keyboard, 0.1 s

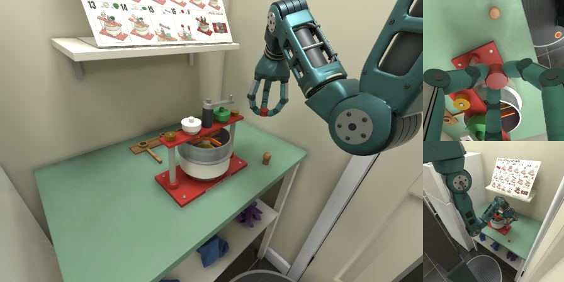R 170 226 547, 0 100 -1, -20 -1 -98, 19, tips 0 -15 151, 18 10 152, -16 9 152. Base. Camera 1237, 3 53 84, 100 -6 0

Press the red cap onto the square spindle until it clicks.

> a16 r14 s6 q4 x1
